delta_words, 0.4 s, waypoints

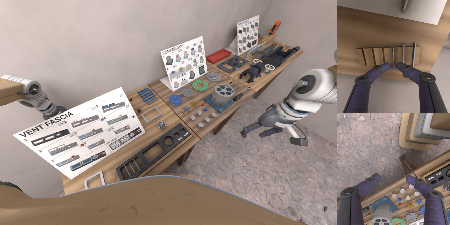R 322 394 179, 0 100 0, -100 0 -1, 50, tips 0 -34 146, 0 33 147. L -584 585 333, -5 100 3, -65 -1 -76, 11, tips 0 14 146, 0 -13 146. Base. Camera 647, 0 81 58, 100 0 0

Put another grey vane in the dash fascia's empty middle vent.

R right 0 close 1t500500500i500500500 L right 1 down 20 tipaway 1 tipleft 1 close 1t500500500i500500500 B500500500
